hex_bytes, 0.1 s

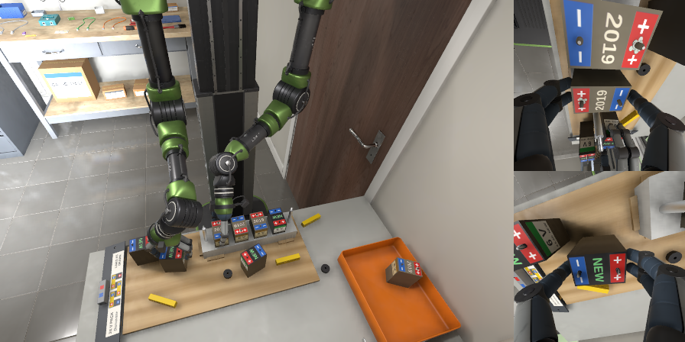R -232 799 379, 0 100 0, 100 0 7, 73, tips 0 -45 145, 12 44 146, -12 46 147. L -91 796 463, -14 97 -20, 27 -16 -95, 75, tips 0 48 145, 12 -44 146, -12 -44 146. Base. Camera 901, 3 73 68, 100 -4 0

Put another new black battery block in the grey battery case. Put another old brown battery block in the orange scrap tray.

8007FB81B8008008007DD8007F48008007EC8008007EF8007FF7F98138008008007898007E88018008107FE8008117FE800800800
